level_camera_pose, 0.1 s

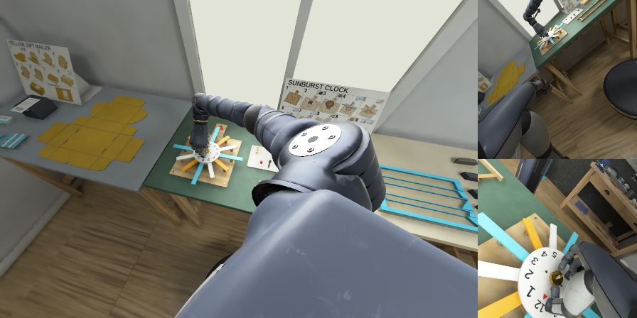R -152 655 499, -1 100 0, -9 0 -100, 17, tips 17 24 106, 17 70 108, 7 44 74, -10 40 66, -22 39 60. L -424 468 -256, 0 100 0, -27 0 -96, 96, tips 15 29 113, 21 -122 113, 4 -123 115, -12 -123 111, -29 -118 91. Base. Head -54 55. Camera 700, 0 82 57, 100 0 0
R462664375499600500491500400017t500500500i500500500m500500500r500500500l500500500 L394617186500600500473500404096t500500500i500500500m500500500r500500500l500500500 B500500500 E500500

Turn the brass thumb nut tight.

R462664375500600500529500404017l500500499 Li500499499l500498499
